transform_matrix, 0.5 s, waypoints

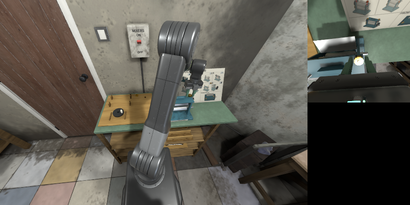R 471 -332 188, 0 -1 -100, 0 -100 1, 36. Base. Head -5 44. Camera -87 -9 684, 71 -7 -70, -9 -100 0
matrix: 1.000 -0.005 0.001 0.471 -0.005 -1.000 -0.007 -0.332 0.001 0.007 -1.000 0.188; gripper: 0.036
base: 0.000 0.000 0.000
head: -0.092 0.775

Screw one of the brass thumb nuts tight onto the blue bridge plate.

matrix: 0.535 0.845 0.004 0.471 0.845 -0.535 -0.003 -0.332 0.000 0.005 -1.000 0.188
